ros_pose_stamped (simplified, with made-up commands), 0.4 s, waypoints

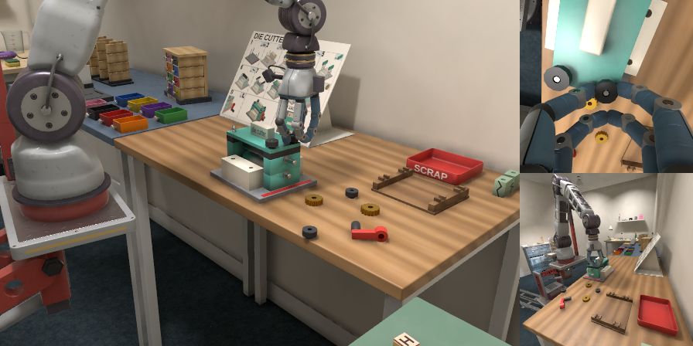R 763 -96 944, 0 0 -100, 90 44 0, 20, tips 18 -18 146, 18 18 146, -18 6 142, -18 -4 141. Base. Camera 182 -938 1279, 46 80 -38, 87 -50 0
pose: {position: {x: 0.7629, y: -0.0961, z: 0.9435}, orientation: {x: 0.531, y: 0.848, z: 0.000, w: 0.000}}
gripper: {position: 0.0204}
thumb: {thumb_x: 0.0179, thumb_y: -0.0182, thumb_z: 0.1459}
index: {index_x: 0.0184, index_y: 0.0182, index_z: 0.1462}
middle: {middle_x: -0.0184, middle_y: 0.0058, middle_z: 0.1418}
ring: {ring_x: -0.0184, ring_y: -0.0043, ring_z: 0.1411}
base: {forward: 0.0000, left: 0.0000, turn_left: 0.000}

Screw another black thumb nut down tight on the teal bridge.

pose: {position: {x: 0.7569, y: -0.0991, z: 0.9443}, orientation: {x: 0.685, y: 0.728, z: 0.000, w: 0.000}}
gripper: {position: 0.0036}
thumb: {thumb_x: 0.0188, thumb_y: 0.0105, thumb_z: 0.1311}
index: {index_x: 0.0184, index_y: -0.0234, index_z: 0.1209}
middle: {middle_x: -0.0184, middle_y: -0.0222, middle_z: 0.1237}
ring: {ring_x: -0.0184, ring_y: 0.0223, ring_z: 0.1239}
base: {forward: 0.0000, left: 0.0000, turn_left: 0.001}
